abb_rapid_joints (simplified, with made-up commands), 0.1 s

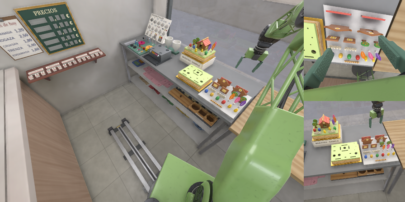R joints 3 44 78 0 58 -3, 987 -56 237, 0 0 -100, 0 -100 0, 104. Torso joints 664. Camera 6 231 760, 54 29 -79, 47 -88 0
MoveAbsJ [3.5,44.4,78.1,-0.2,57.6,-3.4], v10, fine, tool0;
g_MoveTo 104.0;
Set_torso [664.3];

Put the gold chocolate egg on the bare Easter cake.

MoveAbsJ [3.5,44.4,78.2,0.0,57.5,-3.5], v400, fine, tool0;
